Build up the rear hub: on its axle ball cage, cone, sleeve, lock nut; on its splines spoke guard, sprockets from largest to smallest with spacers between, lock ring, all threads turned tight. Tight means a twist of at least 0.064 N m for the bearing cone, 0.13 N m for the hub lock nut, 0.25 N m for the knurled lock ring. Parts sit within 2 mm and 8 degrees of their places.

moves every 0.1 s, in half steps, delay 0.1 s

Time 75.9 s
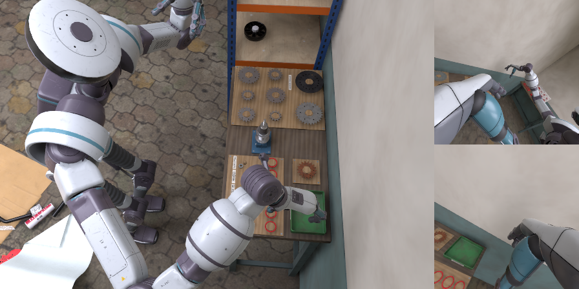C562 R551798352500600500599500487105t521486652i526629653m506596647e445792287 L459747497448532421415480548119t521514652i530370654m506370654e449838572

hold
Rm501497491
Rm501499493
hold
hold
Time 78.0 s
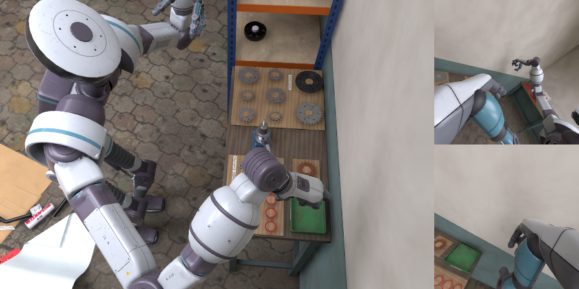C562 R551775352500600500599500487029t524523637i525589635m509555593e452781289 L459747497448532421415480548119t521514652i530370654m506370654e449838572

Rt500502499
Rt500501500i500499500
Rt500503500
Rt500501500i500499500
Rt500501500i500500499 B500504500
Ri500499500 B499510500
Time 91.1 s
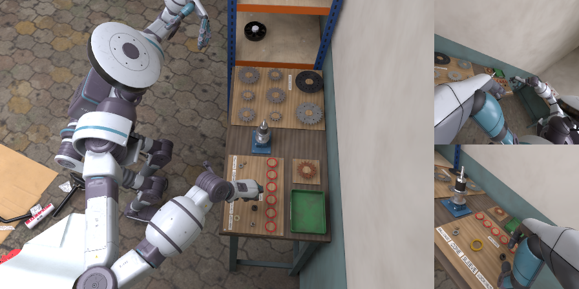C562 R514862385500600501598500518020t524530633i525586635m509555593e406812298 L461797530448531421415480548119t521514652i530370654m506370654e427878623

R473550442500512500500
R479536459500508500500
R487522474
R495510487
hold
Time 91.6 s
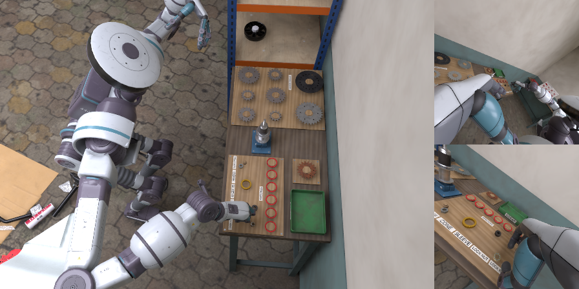C562 R508873371500600500600500508020t524530633i525586635m509555593e390815298 L461797530448531421415480548119t521514652i530370654m506370654e427878623

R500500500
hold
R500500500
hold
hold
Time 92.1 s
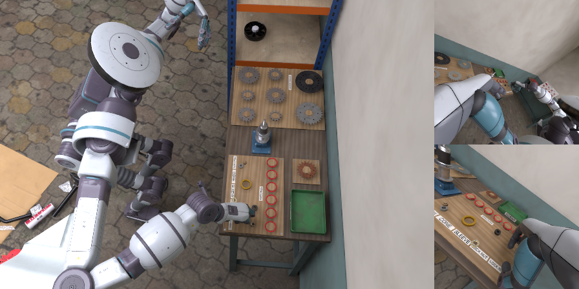C562 R508874371500600500600500508020t524530633i525586635m509555593e389815298 L461797530448531421415480548119t521514652i530370654m506370654e427878623

R498500516500492500500
R498500534500482500500
R496500550500472500500
R497502556500466500500
R496502548500470500500
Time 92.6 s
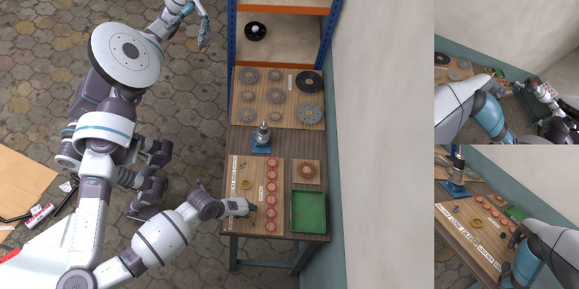C562 R507874377500600500598500520020t524530633i525586635m509555593e392815298 L461797530448531421415480548119t521514652i530370654m506370654e427878623

R498500534500480500500
R500498518
hold
R500500500502500500500
hold
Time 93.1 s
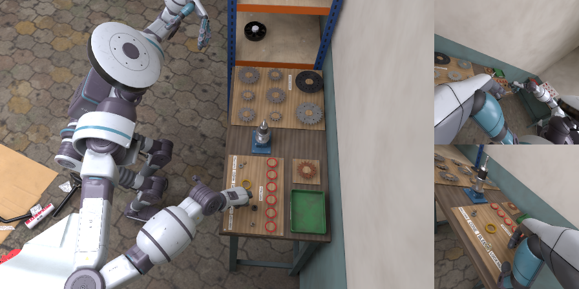C562 R507874385500600499594500535020t524530633i525586635m509555593e397815298 L461797530448531421415480548119t521514652i530370654m506370654e427878623

hold
R501500506500486500500
R503500512500472500500
R504500515500466500500
R505500513500466500500
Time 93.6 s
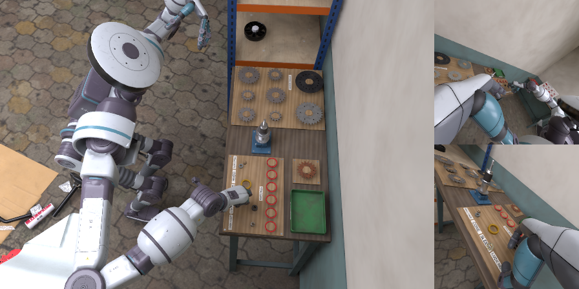C562 R507874386500600500590500544020t524530633i525586635m509555593e398815298 L461797530448531421415480548119t521514652i530370654m506370654e427878623

R505500513500466500500e522494501
R504500515500466500500
R504498515500466500500
R504502515502466502500
R505500513502464500500
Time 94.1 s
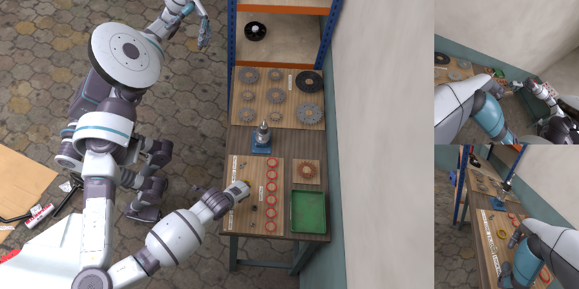C562 R508874390500600499571500570020t524530633i525586635m509555593e403815298 L461797530448531421415480548119t521514652i530370654m506370654e427878623

R505500513500464500500
R505500513500466500500
R504502515500466502500
R505502513500470502500
R505500513500474500500
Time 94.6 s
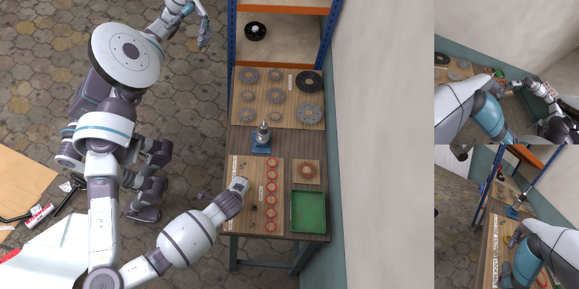C562 R509874393500600500545500589020t524530633i525586635m509555593e411815299 L461797530448531421415480548119t521514652i530370654m506370654e427878623

R501498508500484500500e522494505
hold
R500500500
hold
hold
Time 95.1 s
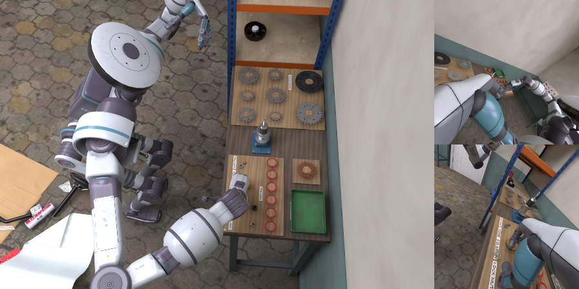C562 R509874395500600500533500594020t524530633i525586635m509555593e416815300 L461797530448531421415480548119t521514652i530370654m506370654e427878623

hold
R497508508
R492518513
R490526519
R490532519
R494534513
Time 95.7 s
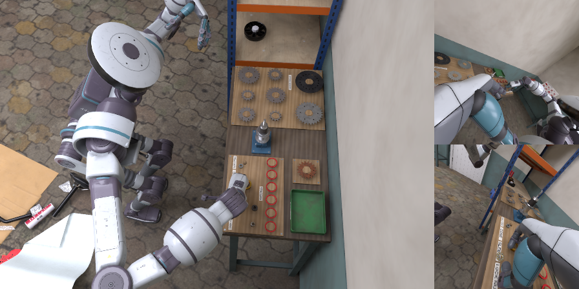C562 R508877397500600500533500594020t524530633i525586635m509555593e417815300 L461797530448531421415480548119t521514652i530370654m506370654e427878623

R497532506
R500526502
R500518500
hold
hold
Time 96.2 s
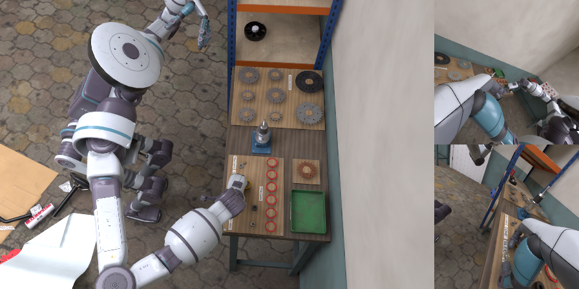C562 R508884399500600500533500594020t524530633i526586634m509555593e418817300 L461797530448531421415480548119t521514652i530370654m506370654e427878623

hold
Ri500501502
hold
Ri499501502
Rt501500500
Ri499501503
Rt501502500i500500502
Rt500505500i500496501
R500506498
Ri500496501
Rt500502500i501496501
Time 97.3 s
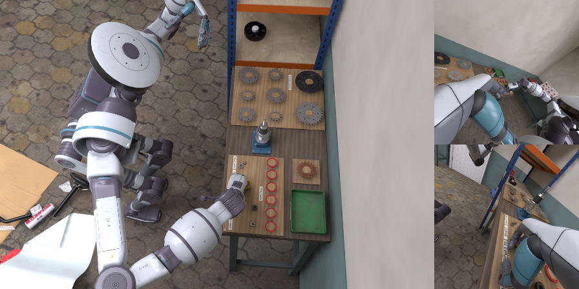C562 R508884400500600500533499594014t524534633i526583634m509555593e418818300 L461797530448531421415480548119t521514652i530370654m506370654e427878623

Ri501496501
Rt500502500
Rt500502500i500496501
Rt500503500i500496501
R498504498t500503500i500496501
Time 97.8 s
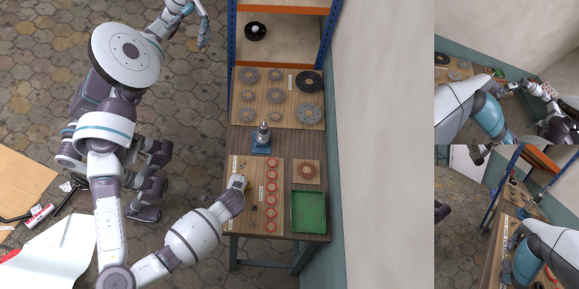C562 R508884399500600500533500594009t524537633i527578634m509555593e418817300 L461797530448531421415480548119t521514652i530370654m506370654e427878623

Rt499500500i500501501
Rt500501499i500499500m500500499
R500502498t500502499i500498499m500500496
Ri500497499
R500498500t500503499i500497499m500500496
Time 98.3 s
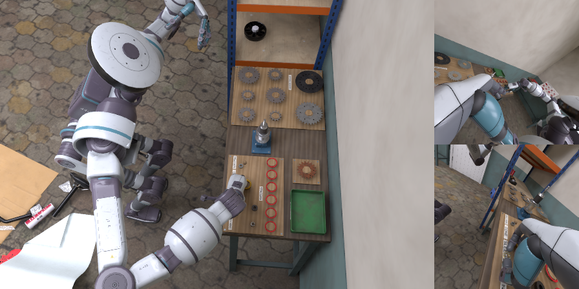C562 R508884399500600500533500594006t524538633i527576635m509555591e417817300 L461797530448531421415480548119t521514652i530370654m506370654e427878623

Rm500500497
R500496500i501496499m500500497
R500494500t501504499m500500497
R500488500t501505499i501495499m500500497
R500472502
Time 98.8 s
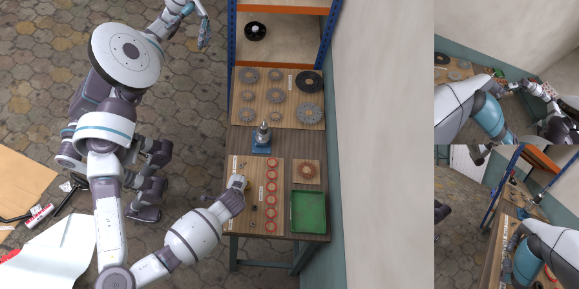C562 R508883399500600500533500594006t524538633i527575635m509555586e417817300 L461797530448531421415480548119t521514652i530370654m506370654e427878623

R502456504t501507498i501494498m500500497e502484500
R508448515500502500500t501508497i501493497e516482504 L500500500
R516448532500506502500e534482506
R526446553500512502500t501509496i501491496m500500498e555482512
R534442566500518500500e566478518
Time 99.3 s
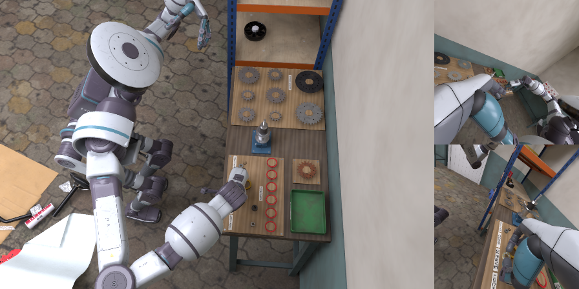C562 R509872403500600500535500594006t524538634i527575636m509555583e421814301 L461797530448532421415480548119t521514652i530370654m506370654e427878623

R537436577500520498500m500501497e578472525
R537436579500522500500e583468530
R539434581500522500500e585462534
R541432581502522498500e580456538
R541432581502522498500
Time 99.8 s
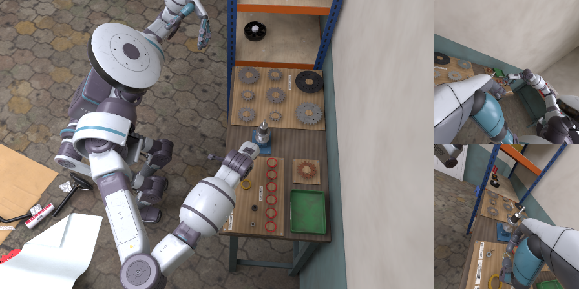C562 R520853424499600499554501584006t524538634i526575636m509556580e446803309 L461797530448532421415480548119t521514652i530370654m506370654e427878623

R539436581500522498500
R541438581500522498500
R543442584500522498500e578448559
R541456583500520500500e573446563
R537470577500518498500
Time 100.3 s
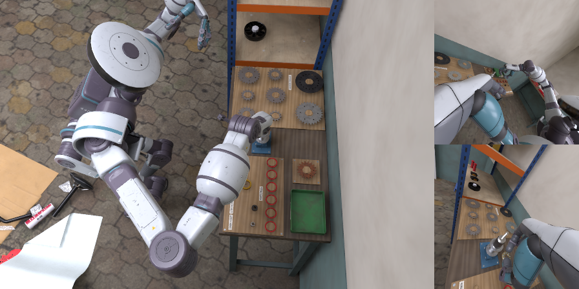C562 R531837446499600500570501572006t524538634i526575636m509556579e467790325 L461797530448532421415480549119t521514652i530370654m506370654e428878623

R529486560500512498500
R521500541500506498500
R514512522
R505520511
hold
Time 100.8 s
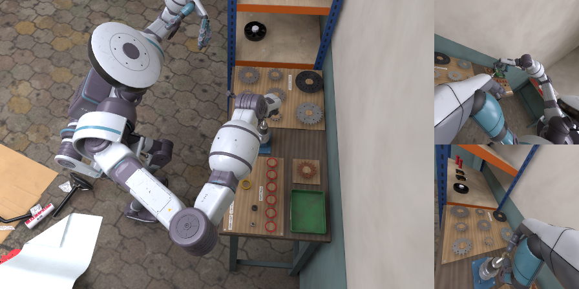C562 R537835458499600499575501566006t524538634i526575636m509556579e476788333 L461797530448532421415480548119t521514652i530370654m506370654e428878623

R500506502
hold
hold
hold
R504508498
R506514499
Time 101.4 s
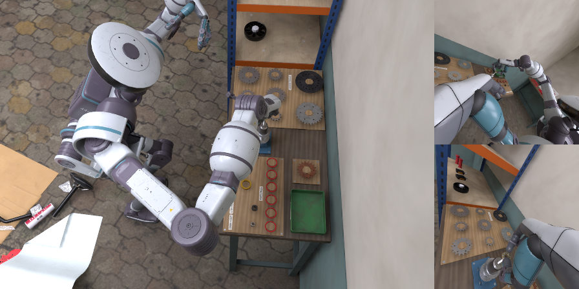C562 R538838459500600500575500566006t524538634i526575636m509556579e477789333 L461797530448531421415480548119t521514652i530370654m506370654e428878623

R506516501
R504512500i502490495m500500499
hold
hold
hold
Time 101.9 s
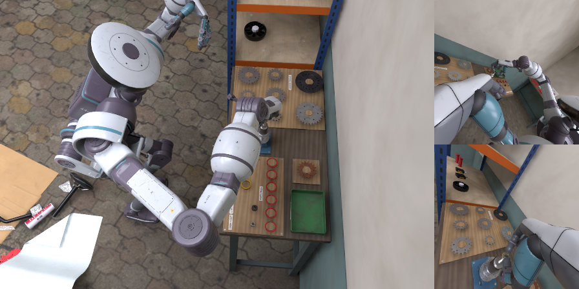C562 R538840459500600500575500566007t525538634i527574636m509556579e477790334 L461797530448531421415480548119t521514652i530370654m506370654e427878623

R500512500e498498498
R500522500
R500528500
R500530500
R502526500
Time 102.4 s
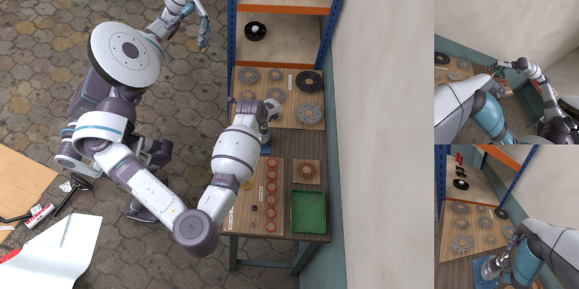C562 R538845459500600500575500566007t525538634i527574636m509556579e478791333 L461797530448531421415480548119t521514652i530370654m506370654e427878623

R500524500
R500518500
R502514500
hold
hold
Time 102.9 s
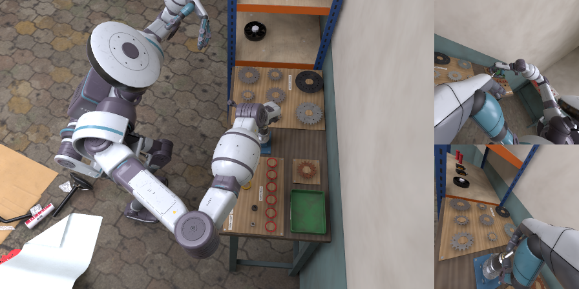C562 R538849459500600500575500566007t525538634i527574635m509556579e478794333 L461797530448532421415480548119t521514652i530370654m506370654e427878623

hold
Rt500508498i501493497
Rt500503499i500498499
Rt500499500i500501500
hold
Rt500498500i500501500
Ri500502500
Rt500496500i499504500
Rt500492502i499510500m500499504
Rt500490501i499511500m500500507
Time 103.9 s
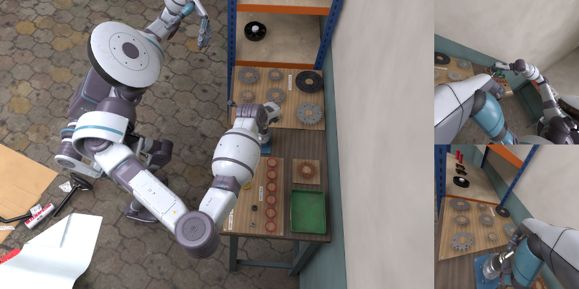C562 R538850459500600500575500566010t524535633i527576635m509556579e478795333 L461797530448531421415480548119t521514652i530370654m506370654e427878623

Rt500492500i499507500m500500507
Rt500499499m500500508
Rt500503499m500500507
Rt500504500m500499506
hold
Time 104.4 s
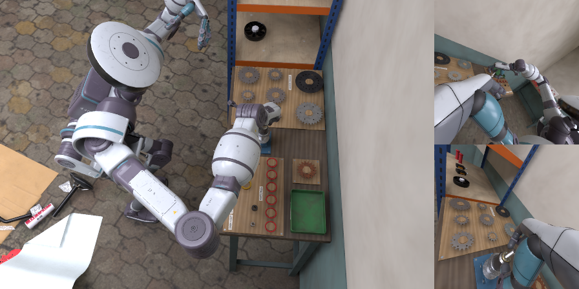C562 R538850459500600500575500566022t524528633i525586635m509555589e478795333 L461797530448531421415480548119t521514652i530370654m506370654e427878623

R500498500
R500496500t500501500
R500492500
R500482500e496484500
R500468500
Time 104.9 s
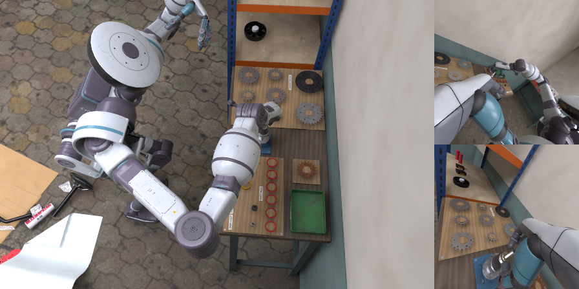C562 R538849459500600500575500566019t524530634i525586635m509554592e478794333 L461797530448531421415480548119t521514652i530370654m506370654e427878623

R498452500
R498444498
R499450490
R498462482
R496480465e473492477
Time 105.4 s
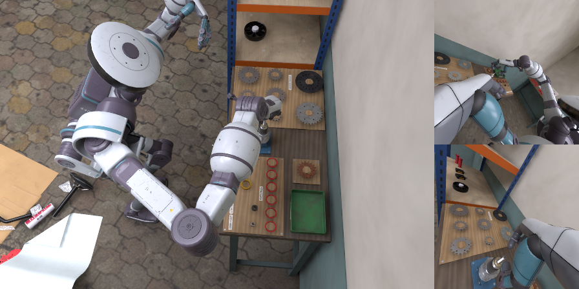C562 R538837458500600500575500566019t524531633i525586635m509554592e476789333 L461797530448531421415480548119t521514652i530370654m506370654e427878623

R494498449e460502463
R491516426500496500500e446524447
R488528410500494500500e435536440
R487540402500494502500e427542437
R487550404500494502500e426542443
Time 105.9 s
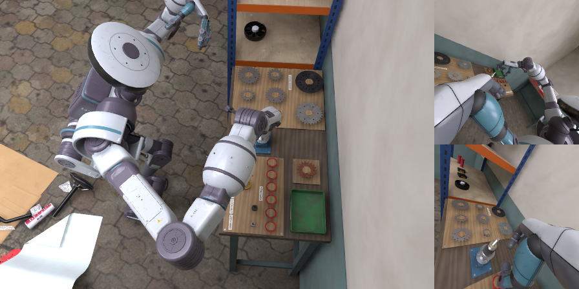C562 R536838443501600500573500568019t524531633i525586635m509554592e465792322 L461797530448531421415480548119t521514652i530370654m506370654e427878623

R489554406500494500500e424542445
R489556406500494500500e423542453
R489556406500494502500e426540459
R489556404500494502500e428536465
R489556406500494500500e427532469
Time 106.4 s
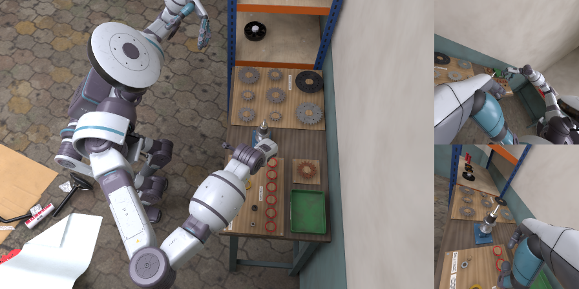C562 R533852417500600500569500572019t524531633i525586635m509554592e444803309 L461797530448531421415480548119t521514652i530370654m506370654e427878623

R487556406498494500500e427532471
R487556406498494500500e428524475
R489554408500494502500
R490548416500494502500
R490544428
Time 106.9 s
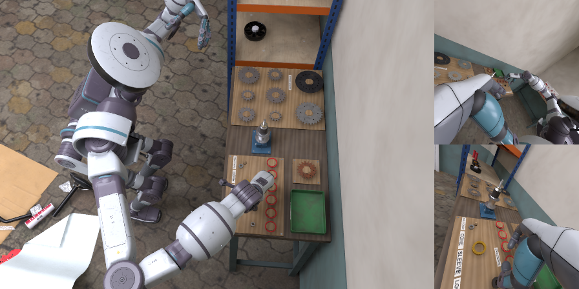C562 R529868390500600500564500576019t524531633i525586635m509554592e422812301 L461797530448531421415480548119t521514652i530370654m506370654e427878623

R494530449498498500500
R496518467
R500508484
R500502496500500500500
hold
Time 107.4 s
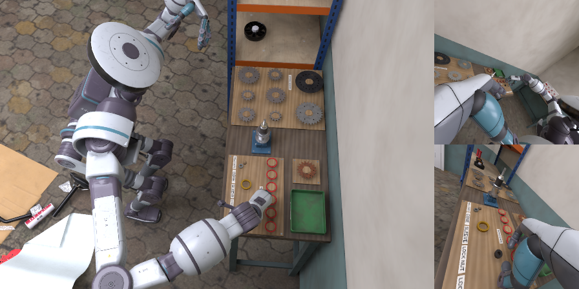C562 R528874380500600500563500577019t524531633i525586635m509554592e417814300 L461797530448531421415480548119t521514652i530370654m506370654e427878623

hold
hold
R499506510
R498514520
R497522524
R497528522
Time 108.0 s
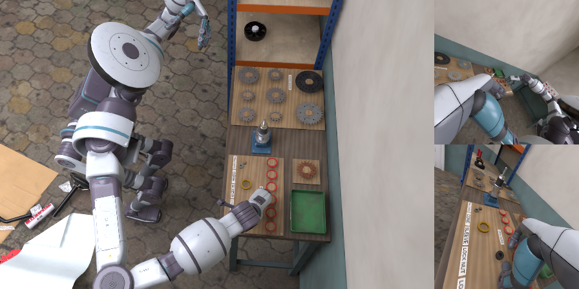C562 R528876383500600500563500578019t524531633i525586635m509554592e419815300 L461797530448531421415480548119t521514652i530370654m506370654e427878623

R498534514
R499536506
R500528500
R500520500e502498500
R500510500
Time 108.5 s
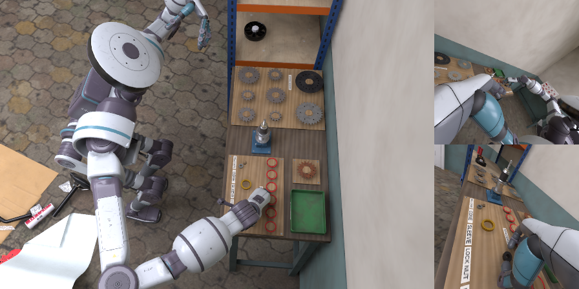C562 R528883385500600500563500578019t524531633i525586635m509554592e420817300 L461797530448531421415480548119t521514652i530370654m506370654e427878623

hold
hold
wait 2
Rt500503500i500498501
Rt500504500i500496501
Rt500504500
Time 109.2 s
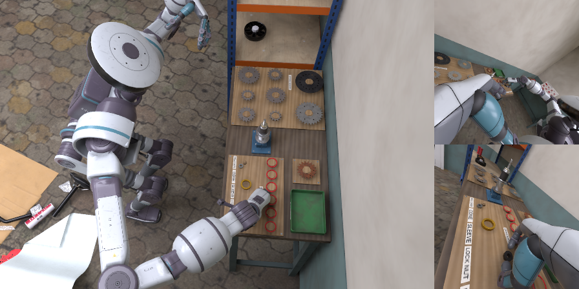C562 R528884385500600500563500578017t524532633i525585634m509554592e420816300 L461797530448531421415480548119t521514652i530370654m506370654e427878623

Rt500503500i501496501
Ri501496501
Rt500502500i501496501
Rt500502500i500496501
Rt500503500i500496501
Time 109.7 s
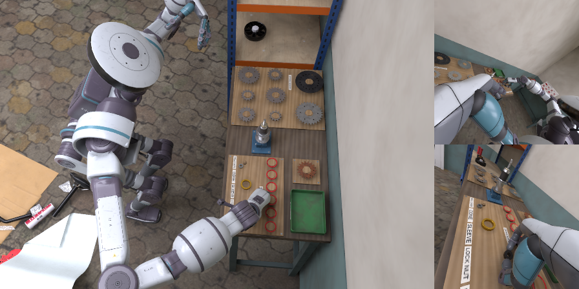C562 R528884385500600500563500578010t524536633i527579635m509554592e420816300 L461797530448531421415480548119t521514652i530370654m506370654e427878623

Rt500503500i500496501
Rt500500499i500499500
Rt500503498i500497498m500500498
Rt501506497i501494497m500499496
hold
R498502498t501507498i501493498m500500496
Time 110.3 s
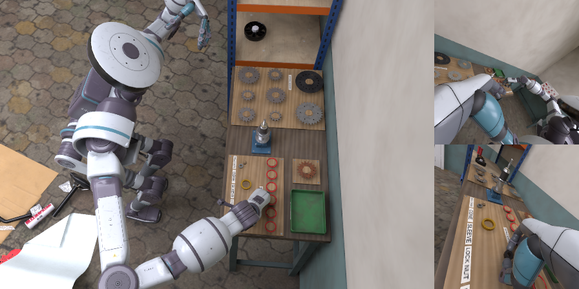C562 R528884385500600500563500578007t524538632i527576634m509554590e420816300 L461797530448531421415480548119t521514652i530370654m506370654e427878623

R498500500m500500496
R500498500t500507498m500500496
R500498500t500508498i501493498m500500496
R500496500
R500494500t501508497m500500496
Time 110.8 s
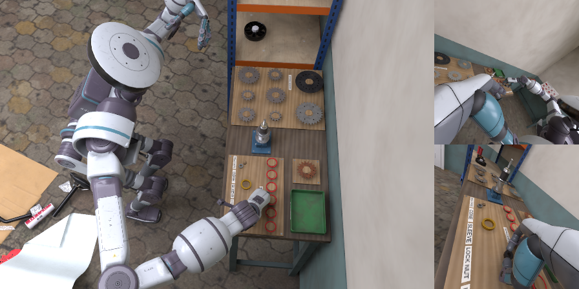C562 R528884385500600500563500578006t524538633i527575634m509554584e420816300 L461797530448531421415480548119t521514652i530370654m506370654e427878623

R500492500
R500482500
R500464502m500501498
R501454510500498500500
R503452523500496500500
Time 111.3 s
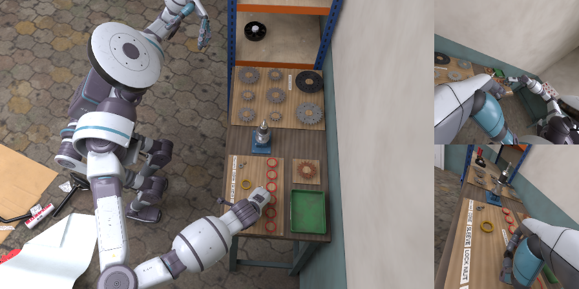C562 R528879385500600500563500578006t524538633i527576635m509554580e420815300 L461797530448531421415480548119t521514652i530370654m506370654e427878623

R507452543500490500500
R510452566500482502500e559478515
R513448580500476502500
R514444588500472500500
R513442592500470500500
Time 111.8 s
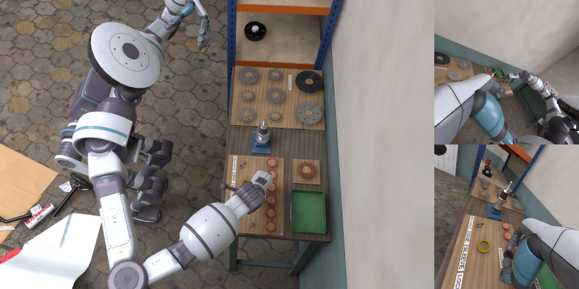C562 R530865401500600500551500586006t524538633i527576635m509555579e435810305 L461797530448531421415480548119t521514652i530370654m506370654e427878623

R513442592500468500500e590476539
R514442590500468500500e588470542
R512442590500468500500e583474544
R511442592502470500500e586476552
R513442592502470502500e586478556
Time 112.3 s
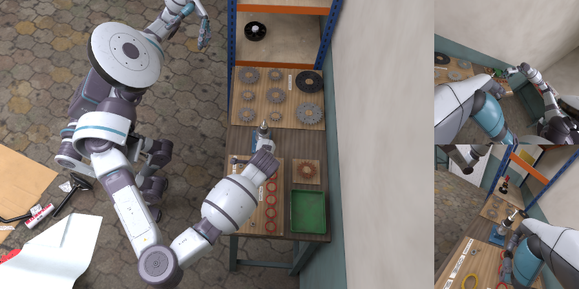C562 R533851422500600499527501596006t524538633i527576635m509555579e454805313 L461797530448532421415480548119t521514652i530370654m506370654e427878623

R513446592500470502500e585474562
R515448594500470500500e585478568
R513458594500472500500e580482572
R512470588500474500500e570486569
R509484574502480500500e556488559
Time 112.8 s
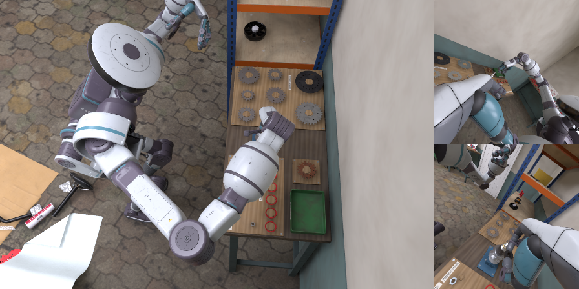C562 R536837447500600499499501600006t524538633i527576635m509555579e476799331 L461797530448532421415480548119t521514652i530370654m506370654e428878623

R508498553502488500500t501507498i501492497m500501499e538498541
R506508533
R502514516
R499516506
R500510502
